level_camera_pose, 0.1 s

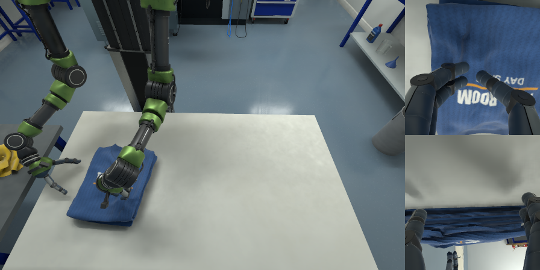R -606 836 367, 62 78 0, 1 -1 100, 126, tips 0 -75 146, 12 74 147, -12 74 147. L -330 769 258, -8 100 1, -99 -8 10, 10, tips 0 14 146, 12 -13 147, -12 -14 147. Base. Camera 1677, 0 81 58, 100 0 0
R348709342562578500501499600126t500500500i500500500m500500500 L417692315492600501401492510010t500500500i500500500m500500500 B500500500

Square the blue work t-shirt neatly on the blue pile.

L422693311481598502402480510011m500501499
